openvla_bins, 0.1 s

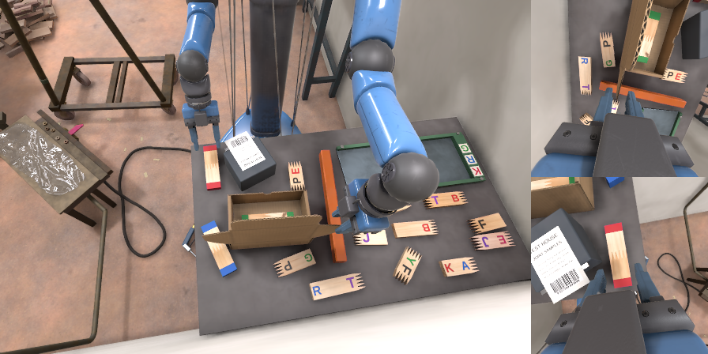R -173 -98 847, 5 81 58, -99 13 -10, 53. L 166 97 619, -22 43 87, -10 -90 42, 26. Base. Camera 1662, 3 -43 -90

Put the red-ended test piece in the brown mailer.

128 130 130 128 128 128 143 128 128 128 128 128 128 71 128 128 128
